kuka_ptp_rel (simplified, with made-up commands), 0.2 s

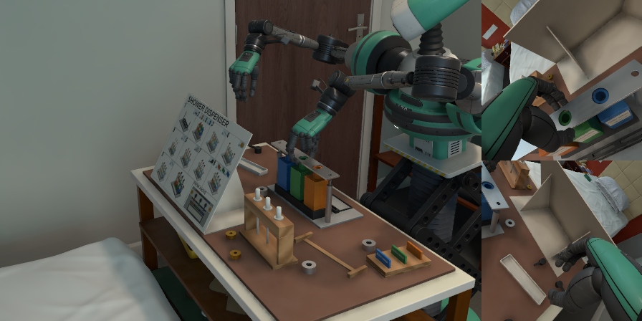R joints -43 80 70 115 101 -74 -13, 420 -390 1056, 0 0 -100, 86 50 0, 37, tips 15 21 124, 24 73 125, 6 73 125, -10 40 67, -21 39 60. L joints 121 19 -107 118 68 -78 103, 430 -43 978, 1 0 -100, -100 0 -1, 35, tips 15 -22 124, 24 -72 125, 6 -72 125, -10 -43 56, -22 -42 51. Torso joints 239. Base. Camera 1270 1227 1627, -42 -82 -40, -89 46 -1

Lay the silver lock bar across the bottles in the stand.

R: GRIP(36.7)
L: PTP_REL {A1 -0.20, A2 -0.01, A3 -0.17, A4 0.13, A5 -0.32, A6 0.04, A7 0.24}
L: GRIP(20.1)
